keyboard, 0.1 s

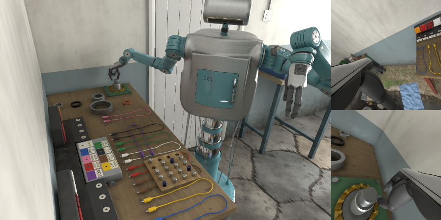R -345 656 1618, -6 100 -7, -96 -3 27, 12, tips 15 28 124, 15 66 125, 7 43 69. L 413 363 705, 0 100 0, 30 0 95, 96, tips 15 12 123, 21 -106 124, 4 -106 125. Base. Camera 1578, 1 49 87, 100 -3 0

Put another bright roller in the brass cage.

R> a1 r15 s15 q1 x1
